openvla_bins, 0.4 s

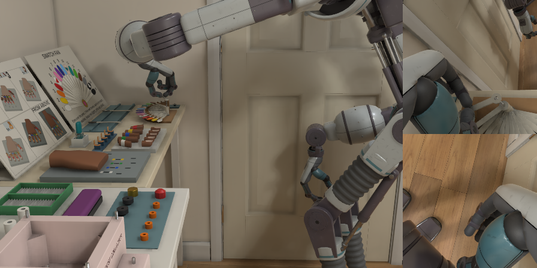R 500 250 1807, 60 80 -2, -71 54 46, 37, tips 21 29 153, 30 87 155, 6 87 154. L -154 -146 1768, 0 94 35, -86 18 -48, 0, tips 24 -46 133, 27 -69 135, 9 -55 86. Base. Camera 1204, -2 -96 -28

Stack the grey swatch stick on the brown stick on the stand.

128 128 128 128 128 128 79 128 128 128 128 128 128 128 128 128 127 130 127 128 128 128 0 128 128 128 128 128 128 128 128 128 128 128 128
